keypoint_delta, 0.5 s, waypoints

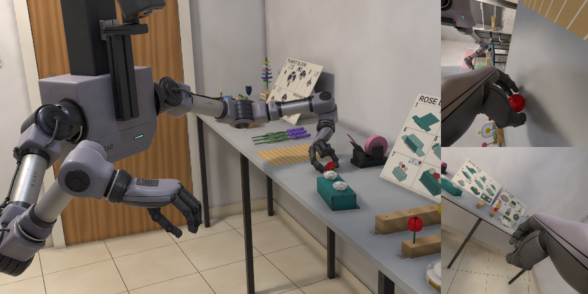R -96 429 928, 42 91 3, 90 -42 7, 19, tips 15 30 124, 22 64 125, 5 64 126, -12 64 122, -32 65 109. L 340 598 1720, 35 70 -63, 87 0 49, 47, tips 15 -16 124, 23 -78 126, 5 -78 125, -11 -40 66, -27 -38 59. Base. Camera 1419, -2 28 96, 100 6 0

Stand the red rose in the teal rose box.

R500500500t500500500i500501500m500499500r500500500 L500500500485500492515500508t500494500i499511500m500510500r500500499l500500500 B500500500
